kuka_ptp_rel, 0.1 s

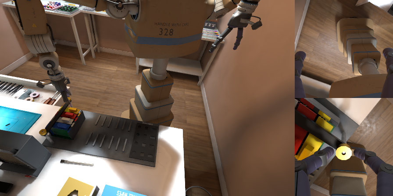R joints 17 111 -82 112 -24 -1 -90, 88 -584 119, 0 1 -100, -100 -6 0, 33, tips 0 -25 146, 0 24 147. L joints 143 20 -103 119 -69 45 -78, 281 144 438, 0 0 -100, 0 -100 0, 126, tips 0 75 146, 0 -74 147. Torso joints 570. Base. Camera 682 -431 689, -61 33 -72, 38 92 11

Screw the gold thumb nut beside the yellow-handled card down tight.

R: PTP_REL {A1 -1.66, A2 -0.02, A3 0.79, A4 -0.47, A5 0.88, A6 0.81, A7 -12.16}
